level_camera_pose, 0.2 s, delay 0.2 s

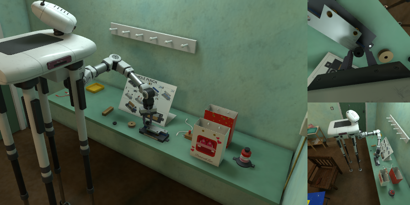R 1 1011 1489, -1 100 0, -96 0 -28, 36. Base. Camera 1834, 2 50 87, 100 -4 0
R500753622499600500404500472036 B500500500

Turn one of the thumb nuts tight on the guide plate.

R500753622499600500425499433000
